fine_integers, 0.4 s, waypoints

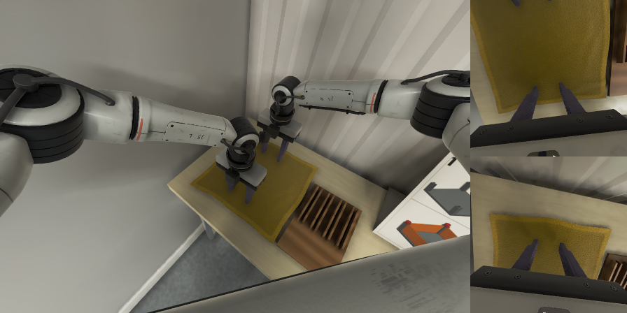R 546 -240 30, 0 0 -100, -76 -65 0, 55. L 414 -88 30, 0 0 -100, -76 -65 1, 55. Base. Head -12 52. Camera 143 -16 575, 60 -13 -79, -21 -98 0
54616,-24023,3029,28487,-13187,0,5542,41393,-8848,3046,28480,-13146,-26,5527,0,0,0,-2106,9060

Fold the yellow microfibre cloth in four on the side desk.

54674,-24031,1796,28514,-13160,33,5542,41418,-8844,1673,28484,-13139,-27,5527,-15,-1,1,-2106,9060
